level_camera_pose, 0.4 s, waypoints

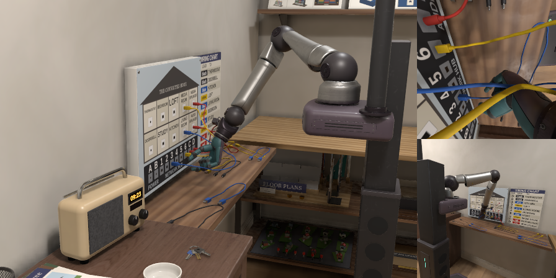R -52 513 1720, -86 31 -40, 27 95 14, 16, tips 15 25 124, 15 68 126, 6 43 74, -10 41 66, -22 40 59. Base. Camera 624, 0 24 97, 100 -1 0
R487628680414531460527595514016t500500500i500500500m500500500r500500500l500500500 B500500500

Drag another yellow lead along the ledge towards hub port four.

R489627679422558475535573559016t500500501m500500499
